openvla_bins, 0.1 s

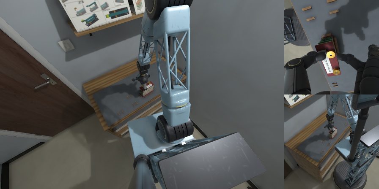R 8 -86 965, 0 50 87, -31 -82 48, 31, tips 0 -29 158, 30 115 165, 0 25 160, -30 119 162. Base. Camera 1736, 0 -50 -86

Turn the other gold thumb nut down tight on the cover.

127 128 128 127 106 89 50 128 128 128 128 129 128 128 128 128 128 128 128 128 128 128
